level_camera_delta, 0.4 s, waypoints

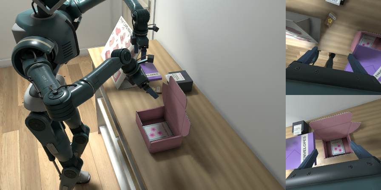R 58 704 946, 57 80 19, 31 0 -95, 105. L 9 711 1209, -1 100 2, 32 2 -95, 98. Base. Camera 989, 2 62 79, 100 -4 0

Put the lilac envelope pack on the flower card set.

R523557432501499500502 L525557426498500499502 B500500500
